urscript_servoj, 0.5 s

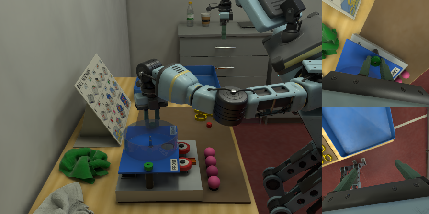R joints 39 119 7 103 122 -97 15, 380 -487 290, 0 0 -100, 0 -100 0, 110. L joints 121 34 -77 67 85 -102 147, 637 278 136, 0 0 -100, -91 -42 0, 26. Torso joints 348. Base. Camera 413 1374 728, 15 -89 -42, -99 -16 -3
servoj([0.6781, 2.0720, 0.1253, 1.8056, 2.1245, -1.6984, 0.2677]) # right
rq_move(0) # right
servoj([2.1066, 0.5959, -1.3380, 1.1688, 1.4767, -1.7761, 2.5645]) # left
rq_move(195) # left
set_torso([0.348])
set_base([0.000, 0.000, 0.0000])

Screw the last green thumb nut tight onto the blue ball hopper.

servoj([2.1064, 0.5987, -1.3378, 1.1729, 1.4772, -1.7760, 2.5420]) # left
rq_move(161) # left
